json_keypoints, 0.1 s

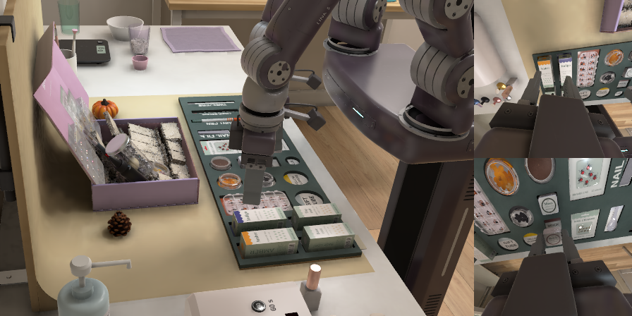R 303 5 69, -14 0 -99, -1 -100 0, 35. L 423 253 128, 0 -1 -100, -31 -95 1, 46. Base. Camera 694 1006 674, -26 -81 -52, -96 25 9
{"right": {"points": [319.7, 4.7, 188.1, 303.3, 32.3, 69.2, 303.0, -22.9, 69.3]}, "left": {"points": [423.2, 254.2, 248.4, 412.5, 221.6, 128.7, 433.2, 284.6, 128.0]}, "base": [0.0, 0.0, 0.000]}

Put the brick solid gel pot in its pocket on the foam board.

{"right": {"points": [318.4, 4.2, 169.3, 302.2, 31.0, 50.5, 301.8, -21.5, 50.4]}, "left": {"points": [422.9, 254.2, 248.4, 412.3, 221.6, 128.8, 433.0, 284.5, 128.1]}, "base": [0.1, 0.1, 0.000]}
